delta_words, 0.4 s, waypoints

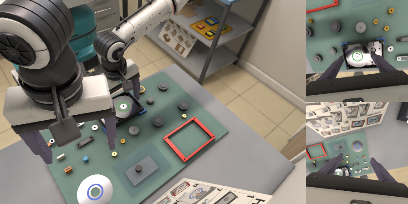R -105 388 186, 0 100 0, -96 0 -28, 105. L -52 596 458, 10 99 8, -77 13 -62, 104. Base. Camera 634, 7 78 62, 100 -9 0

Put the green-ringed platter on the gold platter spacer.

R right 0 ccw 1 L left 2 up 4 tipaway 0 open 5 B499500500
